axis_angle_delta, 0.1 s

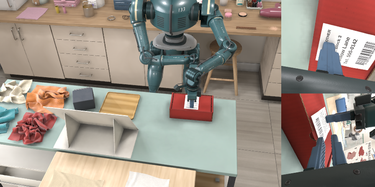R 449 162 103, 98 2 -20, 20 0 98, 13. L 585 170 83, 2 1 -100, -100 -1 -2, 0. Base. Camera 1833 211 1273, -73 -19 -66, -20 98 -6

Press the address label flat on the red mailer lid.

right position: -0.8 0.1 1.7; rotation: 0.02 1.00 -0.05 6.3
left position: -0.6 -0.1 1.0; gripper: 2.8
base: 0.0 0.0 0.0
